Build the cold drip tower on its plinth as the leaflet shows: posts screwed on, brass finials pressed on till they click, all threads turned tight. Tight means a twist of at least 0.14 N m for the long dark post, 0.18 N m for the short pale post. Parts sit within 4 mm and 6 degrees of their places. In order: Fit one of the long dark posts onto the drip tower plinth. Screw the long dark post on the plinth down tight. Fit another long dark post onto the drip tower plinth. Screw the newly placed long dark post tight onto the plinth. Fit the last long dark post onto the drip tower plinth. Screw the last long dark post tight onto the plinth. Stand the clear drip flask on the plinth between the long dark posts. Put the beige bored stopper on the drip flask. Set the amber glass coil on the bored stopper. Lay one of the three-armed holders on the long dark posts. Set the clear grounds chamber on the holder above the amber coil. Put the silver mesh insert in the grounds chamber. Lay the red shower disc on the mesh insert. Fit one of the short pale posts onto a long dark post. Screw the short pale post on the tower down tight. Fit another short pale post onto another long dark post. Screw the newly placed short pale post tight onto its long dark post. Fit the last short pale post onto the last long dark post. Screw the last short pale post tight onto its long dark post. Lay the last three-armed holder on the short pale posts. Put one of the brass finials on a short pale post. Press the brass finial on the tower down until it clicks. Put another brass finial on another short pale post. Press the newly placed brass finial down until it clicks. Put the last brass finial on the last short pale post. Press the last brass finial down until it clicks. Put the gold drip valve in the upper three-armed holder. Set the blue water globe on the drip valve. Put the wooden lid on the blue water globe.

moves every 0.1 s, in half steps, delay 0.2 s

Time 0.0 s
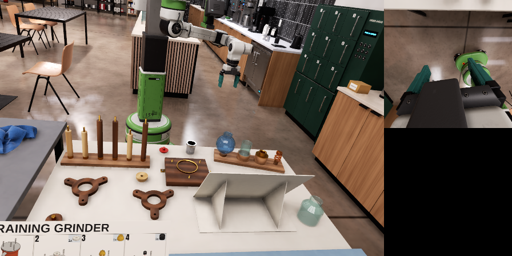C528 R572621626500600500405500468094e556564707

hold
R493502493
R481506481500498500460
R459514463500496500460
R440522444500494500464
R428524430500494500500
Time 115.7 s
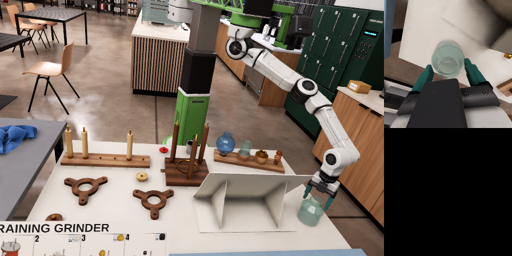C528 R659681455500600500426500568078e638582524

R500498500500500500460
R500498500500500500460
R500498500500500500490
R500498500498500500490
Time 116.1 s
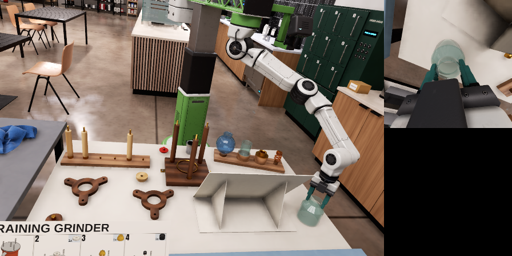C528 R659681455500600500427500568053e638582524

R500498500500500500490
hold
hold
hold
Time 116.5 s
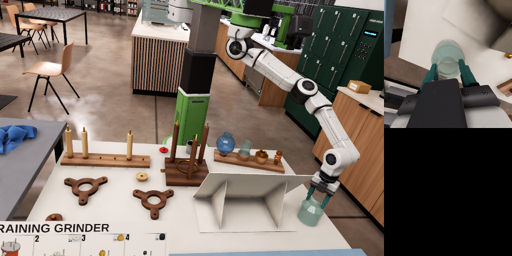C528 R659681455500600500427500568053e638582524

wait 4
Re499510506
Re500516512
Re498518510
R500490500
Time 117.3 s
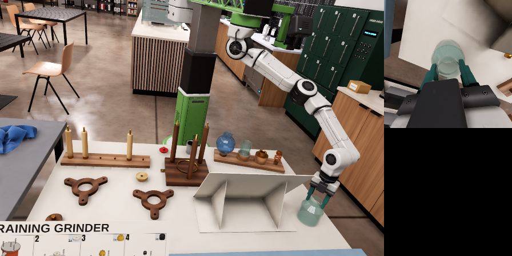C528 R659681455500600500427500568053e638583524

R500476500
R499458508498500500500
R496440522
R492438547500502500500
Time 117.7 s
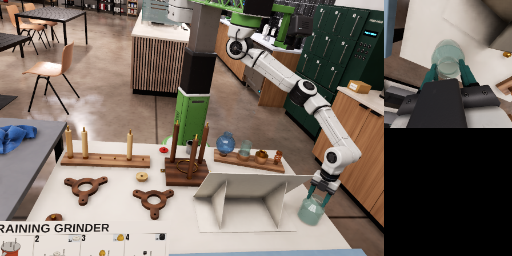C528 R659678455500600500427500568053e639584526

R486450575502504500500
R482464596502506502500
R479472604500506502500
R475476603500508502500
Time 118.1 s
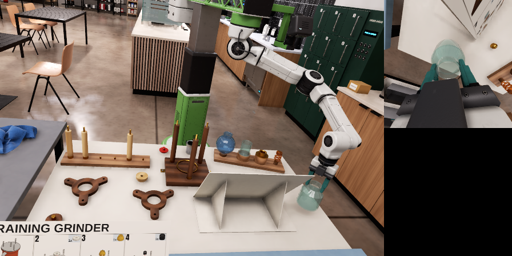C528 R657667467501600500428501569053e649575540

R471478603502508500500
R465480602502508500500
R459482601502508502500e509496597
R452482596502510502500e502502598
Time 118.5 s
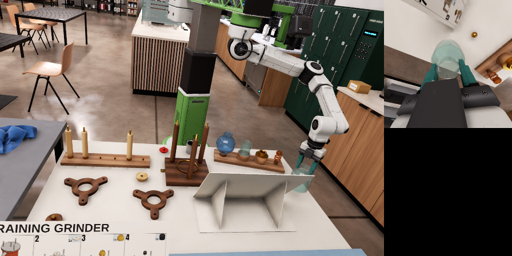C528 R652662489501600500432501573053e657569562

R445480590500510500500e495512594
R434478581500510500500e493504580
R422478568500512502500
R411476550502514502500
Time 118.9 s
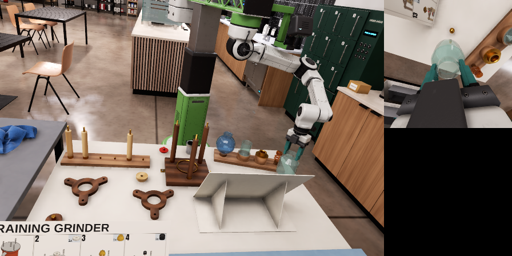C528 R641658509501600499437501578053e658568582

R400476526502514502500
R398472502502514500500
R400468480500512500500
R404464464500512500500
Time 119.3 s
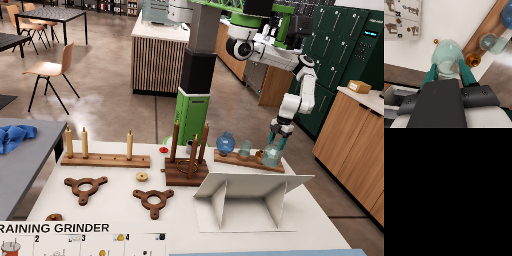C528 R622653518501600500445501583053e657567589

R410460453500510502500
R417454448500508502500e495496394
R424448443500508500500
R431442440500508500500
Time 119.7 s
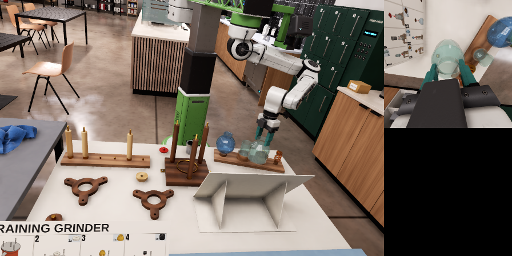C528 R602645510500600500452500587053e658569572

R435438441500506500500
R439434441500506500500
R443430442
R448426443500504502500
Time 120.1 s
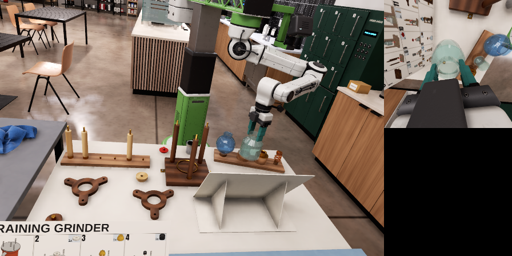C528 R588633498501600500456500590053e654566549

R452422446498504502500e471448430
R457424453498504500500e470434436
R466432462500504500500
R476450472
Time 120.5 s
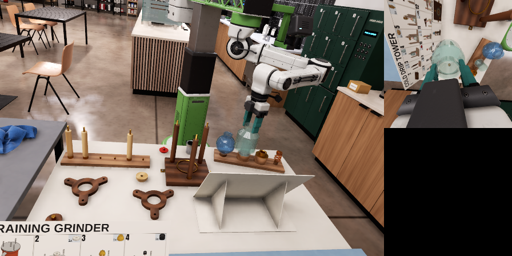C528 R576617486500600500459500591053e648558531

R485466479
R490480488
hold
hold
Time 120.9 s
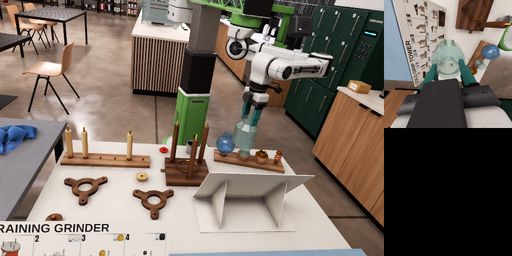C528 R572608480500600500460500592053e643550523

hold
hold
hold
R500500502
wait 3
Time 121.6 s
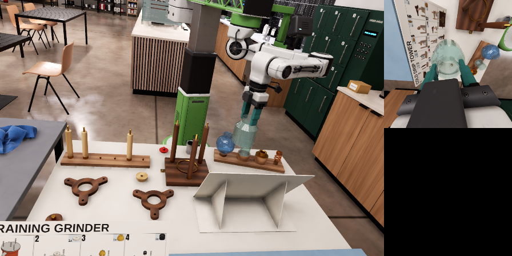C528 R571607480500600500460500592053e642550522

B497502496
B489507486
B479513473
B470518461
B464522453
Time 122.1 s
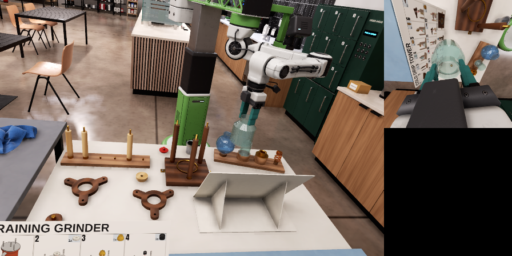C528 R568608482500600500462500593053e640550523

B462525450
B464524452
B469520458
B476514469
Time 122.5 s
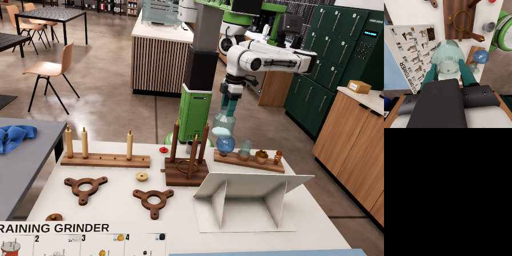C528 R548607497500600500475500597053e625550527

B486508483
hold
hold
hold
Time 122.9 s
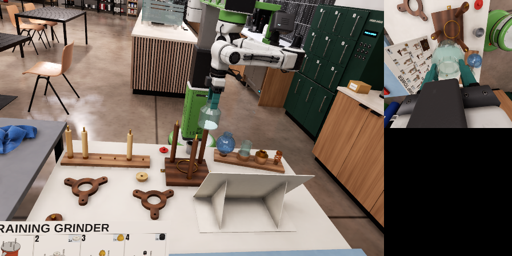C528 R536607508500600500484500599053e615550531

hold
hold
R498498502
R491500505500502500500
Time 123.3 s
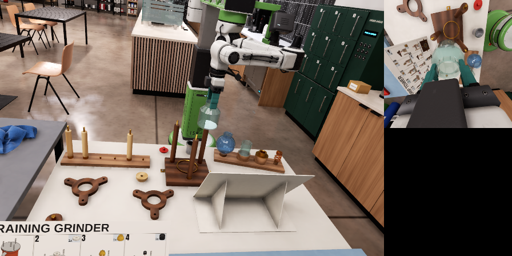C528 R536607508500600500485500599053e615550531

R480508509
R467532515500504500500
R458556522500506500500
R456576521500506500500
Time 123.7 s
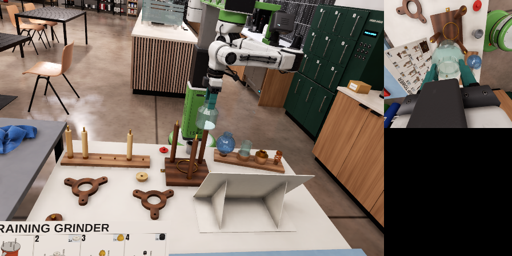C528 R533609509500600500486500599053e614551530

R463586518500506500500e467550480
R469592515e470550485
R478594511500504500500e481554493
R487594506e486558500
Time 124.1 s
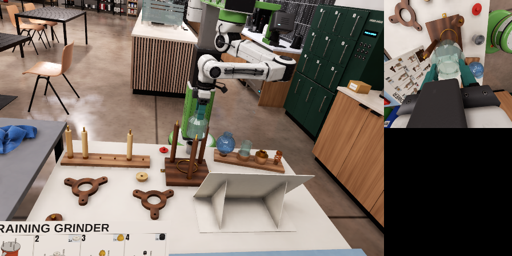C528 R524626513500600500490500600053e607560525

R495588503e489550504
R500578502e493540505
R500562502
R500540502
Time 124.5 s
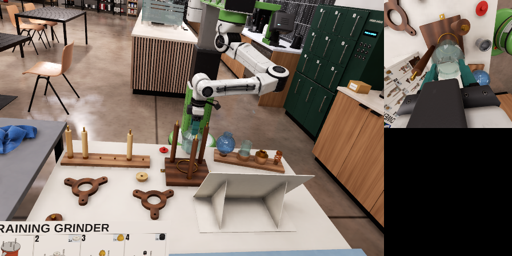C528 R522647515500600500491500600053e603572524

R500522500
R500510500
hold
hold
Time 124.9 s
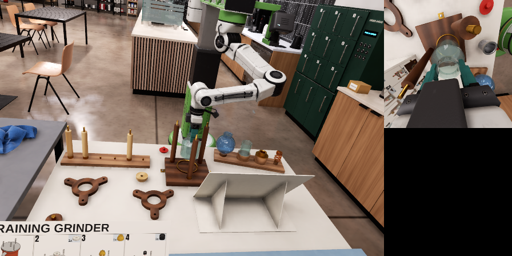C528 R522655515500600500491500600053e602577525

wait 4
R500496502
hold
hold
hold
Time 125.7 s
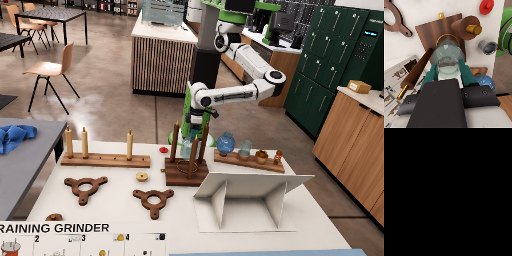C528 R522655515500600500491500600053e602578525

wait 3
R498512500
R498530500
R498546502
R498554502
R498548500
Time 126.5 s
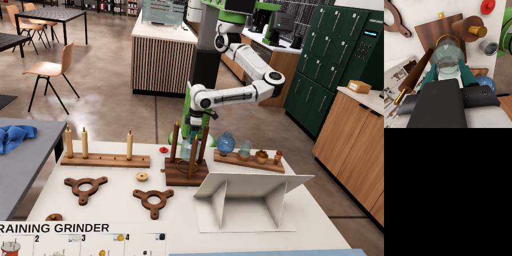C528 R522659515500600500491500600053e601580526

R500536500
R500526500
R500522500e496508501
R500520500e496506499
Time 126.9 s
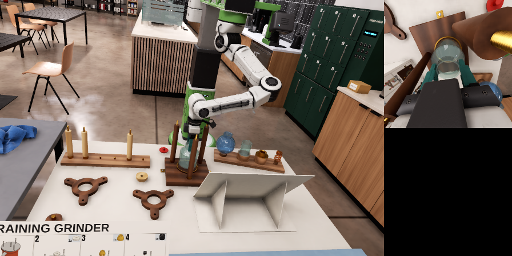C528 R521669515500600500492500600053e599586527

R500516502e498506502
Re500504502
hold
hold
